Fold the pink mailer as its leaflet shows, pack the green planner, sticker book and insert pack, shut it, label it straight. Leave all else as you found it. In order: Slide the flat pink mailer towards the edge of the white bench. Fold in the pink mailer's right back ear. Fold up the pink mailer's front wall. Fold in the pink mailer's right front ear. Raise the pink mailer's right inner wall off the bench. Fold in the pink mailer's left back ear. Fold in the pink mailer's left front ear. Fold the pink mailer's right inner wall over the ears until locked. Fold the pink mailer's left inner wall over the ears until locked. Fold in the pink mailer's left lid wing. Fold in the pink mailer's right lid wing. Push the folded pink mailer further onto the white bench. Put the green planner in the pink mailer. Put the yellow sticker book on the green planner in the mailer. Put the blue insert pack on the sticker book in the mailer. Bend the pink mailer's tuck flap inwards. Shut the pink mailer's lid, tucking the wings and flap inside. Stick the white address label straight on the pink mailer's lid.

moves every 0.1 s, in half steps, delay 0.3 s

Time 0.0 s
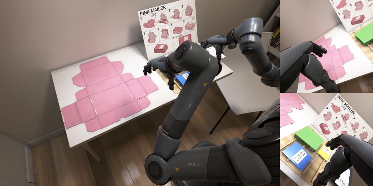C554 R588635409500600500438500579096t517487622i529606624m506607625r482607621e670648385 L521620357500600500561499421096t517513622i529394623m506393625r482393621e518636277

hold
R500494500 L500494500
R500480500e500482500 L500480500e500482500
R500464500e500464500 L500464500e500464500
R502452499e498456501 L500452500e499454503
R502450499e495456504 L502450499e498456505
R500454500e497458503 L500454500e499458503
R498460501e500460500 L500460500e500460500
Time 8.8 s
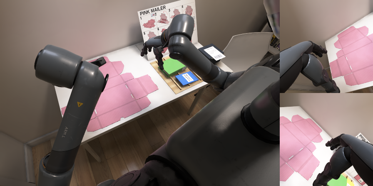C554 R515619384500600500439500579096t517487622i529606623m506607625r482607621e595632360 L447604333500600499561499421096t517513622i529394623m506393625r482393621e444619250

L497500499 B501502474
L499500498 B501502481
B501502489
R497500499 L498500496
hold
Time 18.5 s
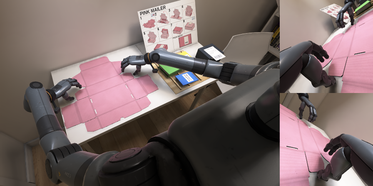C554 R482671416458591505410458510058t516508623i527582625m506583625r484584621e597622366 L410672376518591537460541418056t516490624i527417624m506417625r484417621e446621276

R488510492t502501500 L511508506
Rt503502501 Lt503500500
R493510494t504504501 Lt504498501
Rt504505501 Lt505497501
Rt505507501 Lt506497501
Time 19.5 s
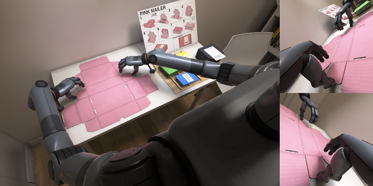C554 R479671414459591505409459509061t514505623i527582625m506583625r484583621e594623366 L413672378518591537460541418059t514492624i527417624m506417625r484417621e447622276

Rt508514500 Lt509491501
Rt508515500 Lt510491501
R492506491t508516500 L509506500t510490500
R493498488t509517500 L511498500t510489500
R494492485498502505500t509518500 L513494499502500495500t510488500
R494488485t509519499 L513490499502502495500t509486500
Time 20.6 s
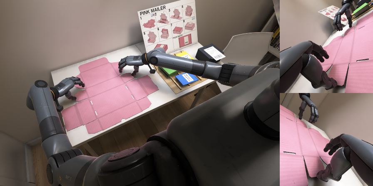C554 R479669413460591506409459510059t516507624i527582625m506583625r484583621e596623365 L414670377518591537458541419063t517497623i527417624m506417625r484417621e447623273

Rt510521498 Lt508476498
Rt510521498 Lt508475498
Rt510522498 Lt508474498 B496500500
Lt508473498 B484500500
Rt510522497 Lt509473497 B468500500
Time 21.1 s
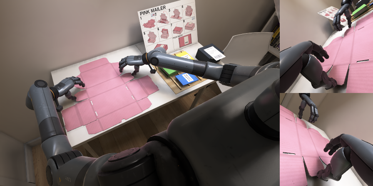C554 R480669412460591506409460510058t516508624i527582625m506583625r484583621e597624365 L415669376518591536458541419062t517496623i527417624m506417625r484417621e446623272

Rt511523497 Lt511473497 B456500500
Lt511473497 B450500501
Rt511524497 B451500501
Lt512474496 B459500501
Lt512474496 B474500500
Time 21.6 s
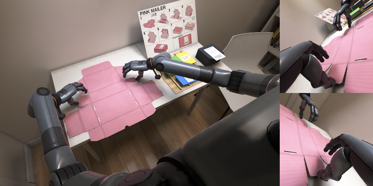C554 R487669400460592506409460511057t516508623i527582625m506583625r484583621e604623354 L422669364518592536457540419058t515492623i527417624m506417625r484417621e452623262

Rt511523497
Rt512523497
Rt512524497 Lt512477497
hold
Rt512525497
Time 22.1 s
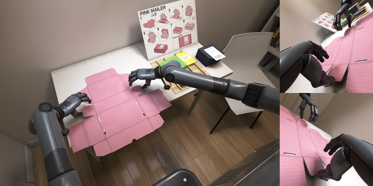C554 R495668386460592507409460510057t516509623i527582625m506583625r484583621e612623339 L429668350517591537457540419055t516488623i527417624m506417625r484417621e461623246

hold
Lt512477497
Rt513525497
hold
hold
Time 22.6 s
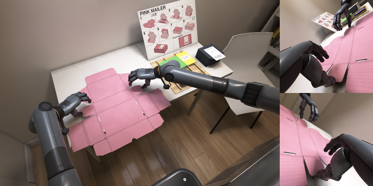C554 R495669387460592507409460510057t516509623i527582625m506583625r484583621e612623339 L429669351518592536457540419056t516490624i527417624m506417625r484417621e460623247

R483492486 L520498511
R478486484 L523490514
R474478481 L527484517
R471474478t513526497 L532480519
R466476478 L535482520
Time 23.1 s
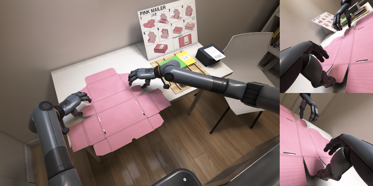C554 R495668387461592507409460510057t516509624i527582625m506583625r484583621e612623339 L429668351517592536457540419057t516491624i527417624m506417625r484417621e460623247

R466482478 L535486520
R473488483 L526492515
R483494490 L514498511t510480498
R495494504t505502500 L498498505t504496500
R505484507t499492502 L497488499t499505502
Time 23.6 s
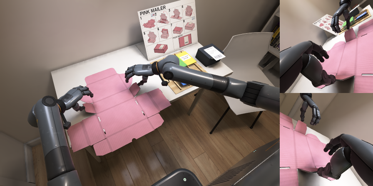C554 R490658384460591507409459510043t521523623i527582625m506583625r484584621e610622340 L434658353517591537457540419046t521480623i527417624m506417625r484417621e460622245

R509486500t491481503 L513486494499504503500t492517503
R506492498t489480502 L533494495494512507500t490519502
Rt491485501 L552504495489518509500t491516501
L567508495486524513500
L574510494484526513500t498504500
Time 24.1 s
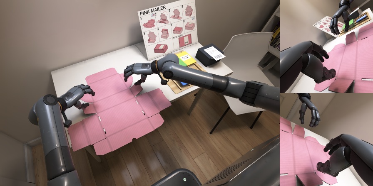C554 R490656384458591505410458511044t524522623i527582625m506583625r484583621e611623340 L436657353519592535456540420043t524477624i527417624m506417625r484417621e460623244

R502500499t499498500 L576508493484526513500
R508508503500498500500 L576506493485528515500
R517520510500494500500 L576508493485528515500
R529532516500492500500 L576510493482526514500
R537542519500490500500 L574512494484526513500
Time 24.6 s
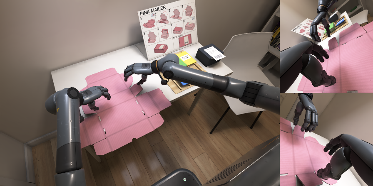C554 R490656384458591505410458511055t517511624i527582625m506583625r484584621e611623340 L455659351514597519434523428055t517489624i527417624m506417625r484417621e460623244

R533536516500490500500 L565522494488522512500
R525524513500494500500 L550538496489516509500
R511512506 L528554499493510505500
R503504501500498500500 L508562499
L499556498
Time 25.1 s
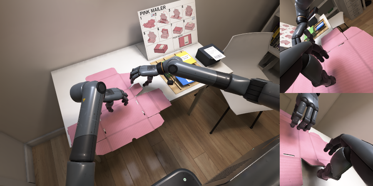C554 R498665388458591502409458505056t517510624i527582625m506583625r484583621e614621341 L473664349503600503418504444055t517489624i527417624m506417625r484417621e461622249

R499502498 L499540498
R494514496 L500526500
R484524494 L501532497
R467522488
R453512481499500498500
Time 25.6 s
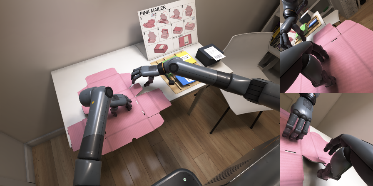C554 R499666388458591502410458503056t517510624i527582625m506583625r484583621e615621341 L476675349501600501416502446056t517490624i527417624m506417625r484417621e464625251

R449490478 Lt500497500
R449470478500500496500 Lt500496500
R445468478500500489500
R437476475499500487500
R436496473498500486500t501502500 Lt500495501i500500501
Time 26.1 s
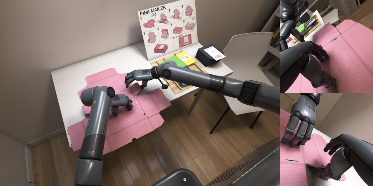C554 R489667383458591502409458503056t517510624i527582625m506583625r484583621e608622340 L476675349500600501416500446058t517492623i527417624m506417624r484417621e464625252

R438516473498500486500 Lm500499501
R444532476500500489500 Lt499494501
R455540482500500491500t501503500
R471540489499500494500 L497532497t500497500
R483530496 Lt500494500i500502500m500502500
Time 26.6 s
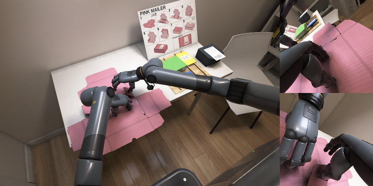C554 R474665375469595501405469503057t516509624i527582625m506583625r484583621e594619341 L476675349500600501416501446058t517491624i527417625m506417625r484417621e464625252

R493502503499502498500 Lt500491499i500505499m500503499
R504474509499502494500
R513448516499500494500 Lt500491500
R519432518499500494500 Lt500492500i500503500
R519436518499500494500t500499500 Lt500494500m500499500
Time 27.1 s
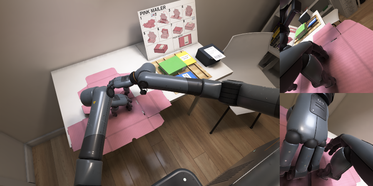C554 R470669373474597501404474504055t517511624i527582625m506583625r484583621e586619339 L476675349500600501416500446057t517491623i527417625m506418624r484417621e464625252

R515452515499500494500 Lt500495500i500501500
R507476510 Lt500496500
Lm500499501
Lt500497501
Li500500501
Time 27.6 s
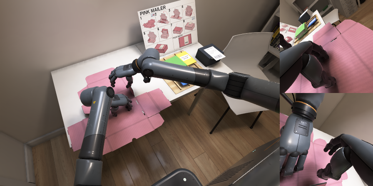C554 R475653376479598502402479504055t517511624i527582625m506583625r484583621e591615344 L476675349500600501416500446056t517491623i527418624m506419624r484417621e464625252

hold
hold
R496506506 Lt500497500
R494508507
R492508508
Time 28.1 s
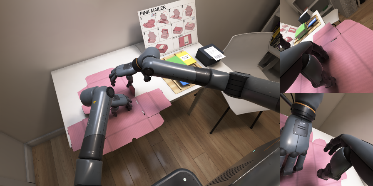C554 R475653376479598502402479504055t517511624i527582625m506583625r484583621e591614344 L476675349500600501416501446056t517491623i527419625m506419625r484417621e464625252

hold
hold
R499504503
R513502494497506497500
R528500484495516493500
